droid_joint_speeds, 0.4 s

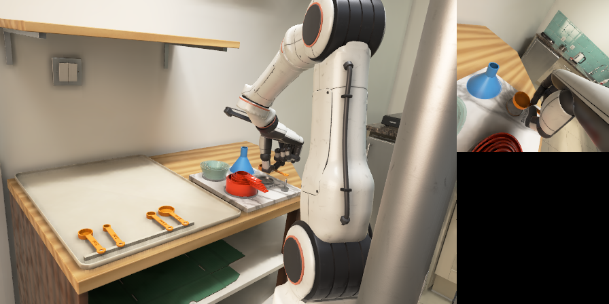R joints 37 7 114 -68 53 78, 435 -437 946, -1 -12 -99, -6 -99 12, 0, tips 24 53 154, 26 79 157, 9 62 94, -14 59 84, -31 58 76. Torso joints 430. Base. Camera -110 490 1328, 60 -75 -30, -76 -64 9

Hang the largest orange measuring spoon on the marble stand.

[-0.03, -0.04, 0.14, -0.27, -0.10, 0.30, 1.00, 0.000, 0.000, 0.000, 0.000, 0.000, 0.000, 0.000, 0.000, 0.000, 0.000, 0.000, 0.000, 0.000, 0.000, 0.000, 0.000, 0.000, 0.000, 0.000]
